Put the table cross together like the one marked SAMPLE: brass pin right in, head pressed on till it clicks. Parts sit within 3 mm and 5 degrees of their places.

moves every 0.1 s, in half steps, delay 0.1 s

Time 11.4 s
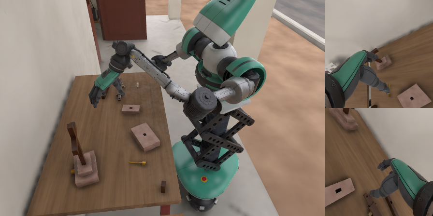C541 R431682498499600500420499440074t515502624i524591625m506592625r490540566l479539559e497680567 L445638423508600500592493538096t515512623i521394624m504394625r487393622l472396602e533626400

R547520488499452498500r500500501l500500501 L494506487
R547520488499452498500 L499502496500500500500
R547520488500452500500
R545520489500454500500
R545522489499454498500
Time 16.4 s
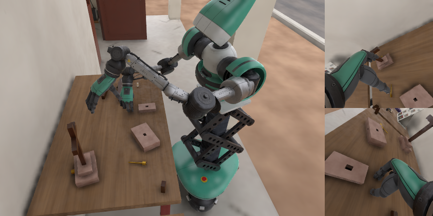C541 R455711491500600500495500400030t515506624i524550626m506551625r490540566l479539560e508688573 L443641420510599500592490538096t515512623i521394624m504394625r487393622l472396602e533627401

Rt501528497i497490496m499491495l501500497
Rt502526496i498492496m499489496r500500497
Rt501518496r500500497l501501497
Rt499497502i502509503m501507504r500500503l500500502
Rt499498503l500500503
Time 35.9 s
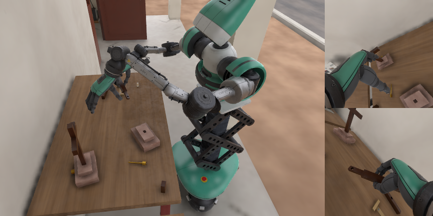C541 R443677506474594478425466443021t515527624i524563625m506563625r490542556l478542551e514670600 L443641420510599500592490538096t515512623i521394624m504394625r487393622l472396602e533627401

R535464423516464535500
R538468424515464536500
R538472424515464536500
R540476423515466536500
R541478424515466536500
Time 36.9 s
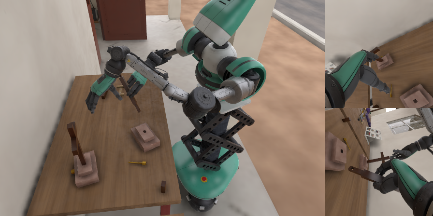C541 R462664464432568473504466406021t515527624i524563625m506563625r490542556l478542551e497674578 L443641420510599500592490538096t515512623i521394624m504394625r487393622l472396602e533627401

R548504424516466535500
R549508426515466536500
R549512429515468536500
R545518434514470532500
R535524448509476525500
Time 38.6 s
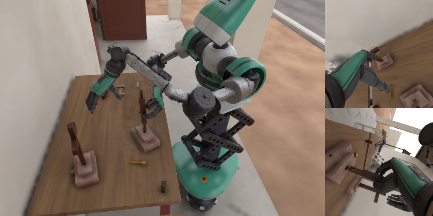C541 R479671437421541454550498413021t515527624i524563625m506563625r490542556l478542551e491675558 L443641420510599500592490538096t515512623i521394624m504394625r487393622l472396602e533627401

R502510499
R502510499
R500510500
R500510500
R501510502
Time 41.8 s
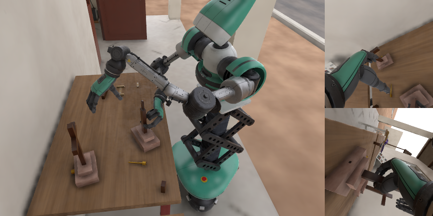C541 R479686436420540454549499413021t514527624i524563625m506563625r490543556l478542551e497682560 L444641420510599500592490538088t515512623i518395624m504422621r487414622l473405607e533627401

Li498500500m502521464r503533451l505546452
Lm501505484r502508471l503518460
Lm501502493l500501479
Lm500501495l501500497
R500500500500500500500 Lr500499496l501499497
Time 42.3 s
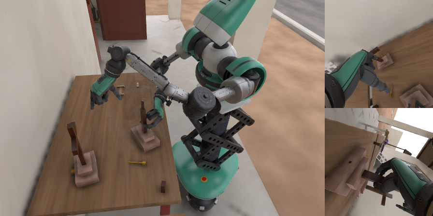C541 R479686436420540454549499413021t514527624i524563625m506563625r490543556l478542551e497682560 L444641420510599500592490538072t515512623i516395624m506456577r490461570l478462562e533627401

Rt504517495m500491496
hold
Ll500500499
R500500500
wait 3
Rt503513497i499494499m500494498 L507510496501496502500t500497501i500502501
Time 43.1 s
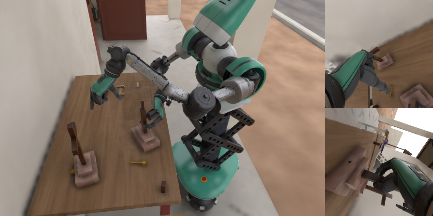C541 R479686436420540454549499413021t515527624i524563625m506563625r490543556l478542551e497681560 L443641420510599500592490538072t515512623i516395624m506457574r490460567l479461560e533627401

Rt501504499i500498499m500498499 L513522491504490502500t500492501i500508501
Rt500499500i500501500m500501500 L524542482508480504500t500489501i500511501
Rt500499500m500501500 L535560474512470507500t500489501i500512501
Rt500498500i500502500m500502500 L545580467513462508500t500490498i499513492
Rt500501500i500500499m500500499 L550588464512458511500t500489492i500513486
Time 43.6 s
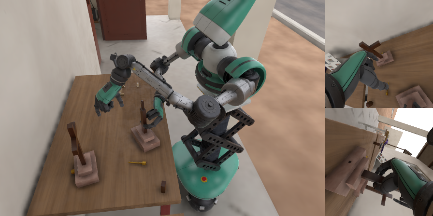C541 R479686436420540454549499413024t515525624i524564626m507565626r490543556l478542551e497682560 L449651416505600508584492554053t515500625i516407625m506457574r490460567l479461560e541637391

R505500504t500497500i500503500m500503500 L553592464509458511500t500488485i501512483
R513502508t500492500i500510500m500510500r500500503l500500502 L554594466507456510500t500490484i501510489e564544462
R526496517t500489500i500512500m500512500r500500504l501498505 L554594469505456511500t501491489i501510495
R531490525t500493500r500499504l500499503 L554592469505456511500t501489495i500503499
R524488539502500499500t500498500r500498506l501498505 L554594469502458511500i501504500
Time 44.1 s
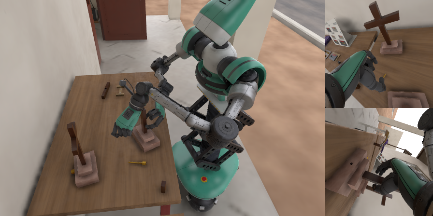C541 R483686439420540454549499413043t515517624i524575625m507575625r490543559l478541554e499682563 L463676407488598514557495582026t516483607i517427608m506457574r490460567l479461560e558650382

R506490552r500497504 L554594469501458512500t500496498i501507498m500500499r500500499l500500499
R476492564r500498503l501499504 L553594472501458512500t500503500i500502500m500499500l500499500
R451496571r500500502 L550592474501460512500t501500500l500500501e542526494
R431498566r500500502 L542582479498468508500t500499501i500499501m500500501l500500501e531520496
R420500549501502497500l500500501 L530568484497476507500t500493498i501508497m500500499r500500499l500500499
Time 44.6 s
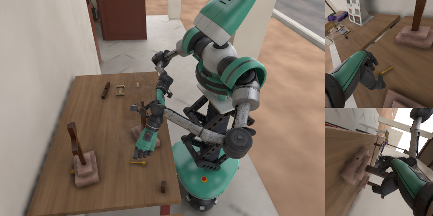C541 R478684454421540454550500413046t515516624i524577625m507577625r490540564l479539559e499673581 L476701399473596508523499597020t517478607i517430608m506456574r490460566l479461560e571658379

R417500524 L518546491499484506500t500499500i500501500m500501500r500500501l500500499
R427500503498500501500 L508528494i500498501
R447500492 Lm500500501r500500501l500500501
R467500491 L501504502t500501500
R487500494
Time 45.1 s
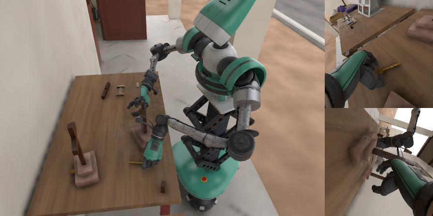C541 R460684458421540455549499413046t515516624i524577625m507577625r490540566l478539560e496667583 L479710397469595504514500599018t517476607i517430608m506457574r490460566l479461559e573661379

hold
L500498500
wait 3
L502502499
L504506499
L506508498
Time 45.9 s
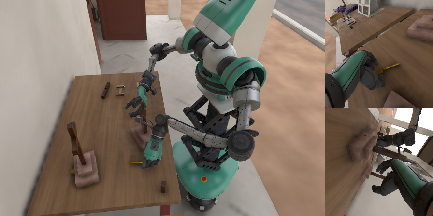C541 R459684457420540455549499413046t515516624i524577625m507577625r490540566l478539560e495667583 L479711397469595504514500599018t517476606i517430608m506457574r490460566l478461560e573661379

L504508499
L504510499
L504510499
L503510498
L502512499
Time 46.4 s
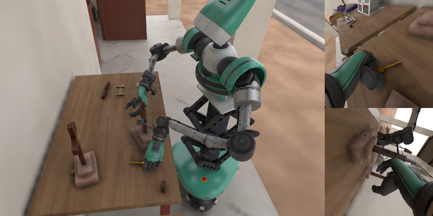C541 R459684457421540455549499413046t515516624i524577625m507577625r490540566l478539560e495667583 L480713397469595504514500599018t517476606i517430608m506457574r490460566l478461560e574662380

L500512500
L498512501
L498510501
L500498500
L500498500
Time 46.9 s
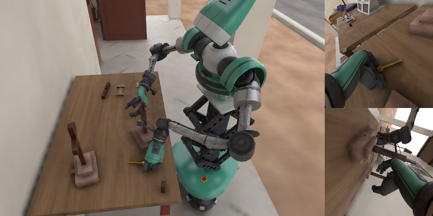C541 R459684458420540455549499413046t515516624i524577625m507577625r490540566l478539560e495667583 L480715396469595504514500599018t517476606i517430607m506457574r490460566l478461560e574662380

Li499500500
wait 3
Lt500498500i500502500
Lt500495500i500505500
hold
Li501505500
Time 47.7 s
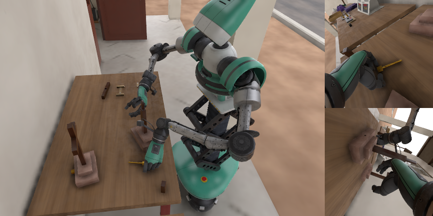C541 R459684457420540455549499413046t515516624i524577625m507577625r490540566l478539560e495667583 L480715396469595504514500599014t517474606i517433608m506457574r490460566l478461560e574662380

Li501505500
Lt501499500i501505500
Lt500498500i500505500
Lt500497500i500505500
Lt500498500i500501500
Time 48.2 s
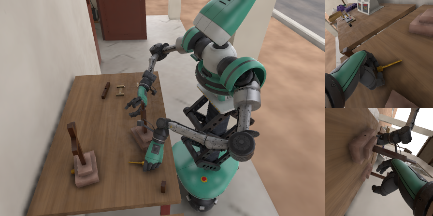C541 R459684457420540455549499413046t515516624i524577625m507577625r490540566l478539560e495667583 L480715396469595504514500599007t517470606i518439608m506457574r490460566l478461560e574662380

L501500502t500499499i500502498m500500499r500500499l501500499
Lt501496498i501504497m500500497r500500497l501500497
Lt500495497i501506496
Li501505498m500500497r500500497
Lt500495498i501506498m500500497r500500497l500500497
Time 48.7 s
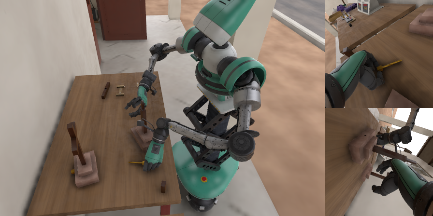C541 R459684457420540455549499413046t515516624i524577625m507577625r490540566l478539560e495667583 L480715397469595504514500599005t518469606i518441607m506457572r490460564l479461558e574662380

Lm500500497
Lm500500497r500500497
Lm500500497r500500497l501499498
L500498500
R493496500502502496500 L500494500i501507497m500500497r500499497l500499498
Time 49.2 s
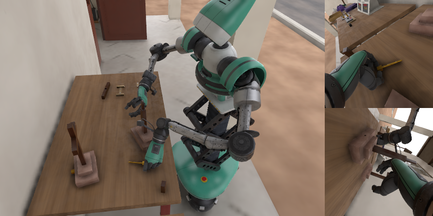C541 R459684457420540455549499413046t515516624i524577625m507577625r490540566l478539560e495667583 L480715397469595504514500599004t517467606i518441608m506456567r491460560l479460554e574662380

R486490500507506493500 L500488500
R470480498513512487500 L497472499
R453470498517516479500 L493456500m500499498r499499499l500499498
R438460498523522473500 L480438499501502502500
R428456497527526468500 L467424501504504502500
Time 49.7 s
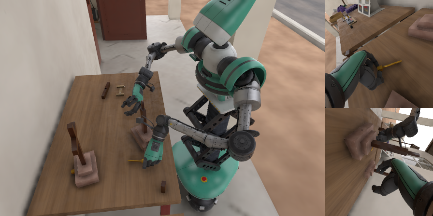C541 R451680458423554467541503409046t515516624i524577625m507577625r490540566l478539560e488660575 L479708397469595504514500599004t517467606i518441608m506456564r490459557l479459552e572660379

R422454499525528466500 L450416505505504504500m500499499r500499499
R416454501524528467500 L437416511504504507500e447478511
R410456505519530468500 L431416520504502507500
R405458509515532468500 L432414528502502506500
R402466515507532471500 L438414537502500506500
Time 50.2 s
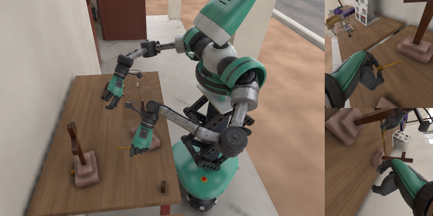C541 R431670459437578497520513403046t515516624i524577625m507577625r490540566l478539560e481649559 L466688399465593509517497599005t517467606i518441608m506455563r490458556l478458551e562656382

R399476522499530474500 L441414545502498506500
R402498534487528477500 L446416553502496506500e427466539
R412520545476524482500 L449418561499496506500
R428546558465516487500 L452420566498496504500
R446562563457508493500 L456420571498494504500
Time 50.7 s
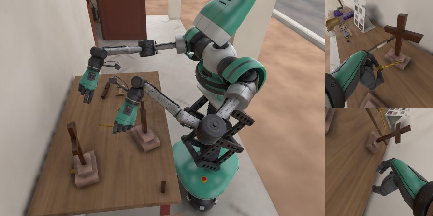C541 R405669467461592503496502400046t515516624i524577625m507577625r490540566l478539560e479646548 L449664413461591509515496599005t517467606i518441608m506455563r490458556l478458551e539647395

R467580566452500496500 L459422576498492504500
R485588563453496498500 L463424578498492504500
R496586558458494502500e536574553 L467428580498492504500e451436574
R502578549463494503500e533562535 L470430581498492504500e461416572
R503556534472496502500 L474436576497492502500e473414571
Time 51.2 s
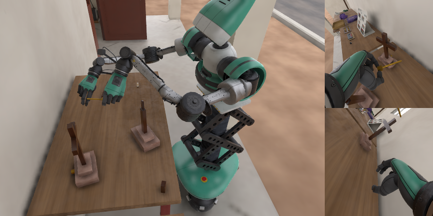C541 R399690482465587465498462407046t515516624i524577625m507577625r490540566l478539560e487665563 L438644434458591505508498600005t517467606i518441608m506455563r490458556l478458551e524631414

R503538522484498501500 L480446567497494502500e481428568
R501516509493498500500 L485460549499496503500e491446552
L491474530499498503500e496466534
R502500499 L496488512
L499496503500500500500
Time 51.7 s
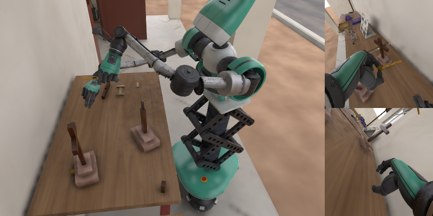C541 R399696485465582455500452412046t515516624i524577625m507577625r490540566l478539560e489669563 L434633447456590501503500600005t517467606i518441608m506455563r490458556l478458551e521618427

hold
hold
hold
B497497506
B492491516
B486485528
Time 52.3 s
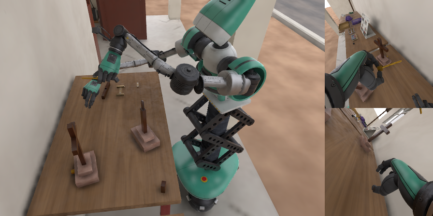C541 R400697484466583455501452412046t515516624i524577625m507577625r490540566l478539560e488669563 L434633446457590501502500600005t517467606i518441608m506455563r490458556l478458551e524618428

B481479539
B476473549
B472468558
B469464565
Li501506498r500499499 B467461569
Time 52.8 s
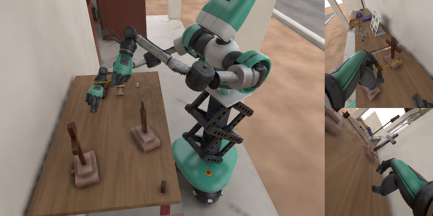C541 R410696472473583450514452413046t515516624i524577625m507577625r490540566l478539560e485669563 L450633440457590494487500599005t517467606i518441608m506455563r490458556l478458551e540618434

B466460571
B467461570
B468462568
L499500498 B470465563
B473469556
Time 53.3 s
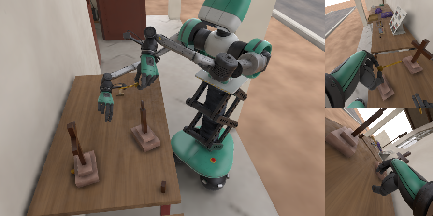C541 R433696453488582445538452421046t515516624i524577625m507577625r490540566l478539560e479669562 L480633434460590482460500592005t517467606i518441608m506455563r490457556l478458551e570618455

B477474547
B482480537
B488487525
B494494512
hold
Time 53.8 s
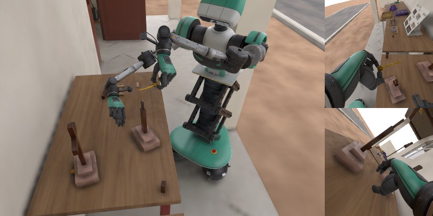C541 R446696448496582443548452427046t515516624i524577625m507577625r490540566l478539560e477669561 L495632435463590477448500585005t517467606i518441608m506455563r490457556l478458551e580618465

hold
hold
hold
L502508499
L507524493e516504487
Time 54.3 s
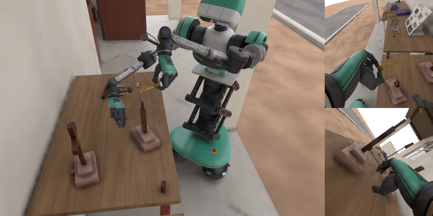C541 R446696447496583444549452427046t515516624i524577625m507577625r490540566l478539560e477669561 L496633434463590477447500585005t517467606i518441608m506455563r490457556l478458551e580618466

L513548484498502501500e527510475
L517568479498504501500
L519590482500504500500
L521600488500504500500
L523606502498502501500e533552473
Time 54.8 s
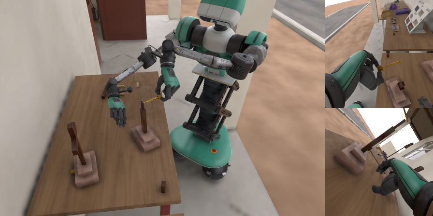C541 R446696447496582444549452427046t515516624i524577625m507577625r490540566l478539560e477669561 L499650430462590477449501586005t517467606i518441608m506455563r490457556l478458551e588628458

L523606513e530548480
L523604523e523550487
L522600533e517550493
L520598544e511548498
L519596550502498499500e504546502
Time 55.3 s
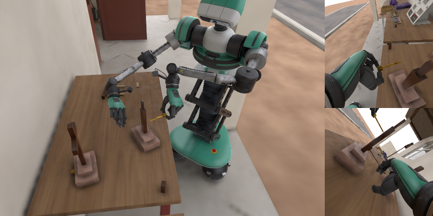C541 R446696447496582444549452427046t515516624i524577625m507577625r490540566l478539560e477669561 L505679435462589476450501587005t517467606i518441608m506455563r490457556l478458551e594641455

L519592557
L517588561502496499500
L512582554
L507576546503498501500
L498562530503498501500
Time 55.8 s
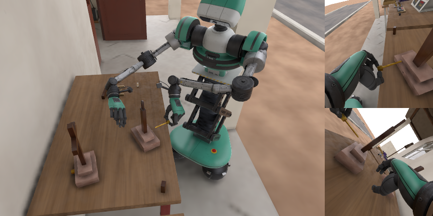C541 R446696447496582444549452427046t515516624i524577625m507577625r490540566l478539560e477669561 L509701448463590476448501585005t517467606i518441608m506455563r490457556l478458551e593652457

L493548514
L491530504
L493516497
L498506497
hold
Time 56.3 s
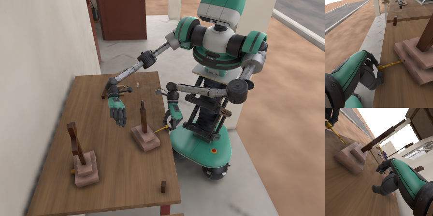C541 R446696447496582444549452427046t515516624i524577625m507577625r490540566l478539560e477669561 L507713452463590477447500585005t517467606i518441608m506455563r490457556l478458551e591658460

hold
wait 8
L499500498
L496500498498500501500
L492500496
L489500495499500503500
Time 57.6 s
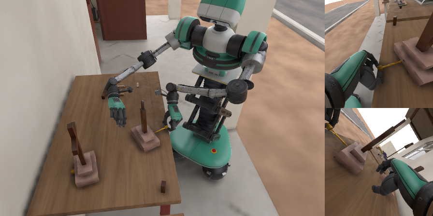C541 R446696447496582444549452427046t515516624i524577625m507577625r490540566l478539560e477669561 L506713451462590476447500585005t517467606i518441608m506455563r490457556l478458551e590658461

L489500495
L491500494
L491498494
L491498494
L489498495
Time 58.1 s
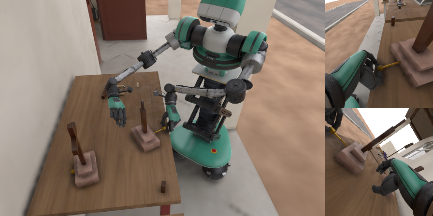C541 R446696447496582444549452427046t515516624i524577625m507577625r490540566l478539560e477669561 L504713450461589476447500585005t517467606i518441608m506455563r490457556l478458551e589658462

L489498495
L489498495
L491498494
L491498494
L489500495
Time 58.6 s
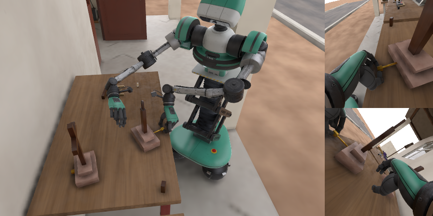C541 R446696447496582444549452427046t515516624i524577625m507577625r490540566l478539560e477669561 L501713448461589476447500585005t517467606i518441608m506455563r490457556l478458551e587658463

L489500495
L491498497
L491498494
L491498494
L491498494
